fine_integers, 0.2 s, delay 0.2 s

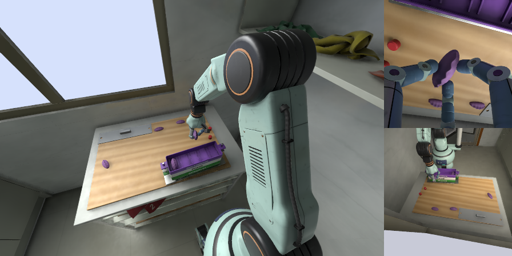R 475 24 968, 1 5 -100, 26 97 5, 28, tips 0 -24 146, 19 10 145, -19 10 145. Base. Camera 44 185 1552, 62 -21 -76, -32 -95 0
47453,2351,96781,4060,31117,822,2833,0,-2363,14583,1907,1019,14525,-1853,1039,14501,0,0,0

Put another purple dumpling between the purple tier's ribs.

39085,5617,100404,1004,31297,1452,1342,0,-1661,14305,1385,490,14241,-1388,572,14244,1,12,0
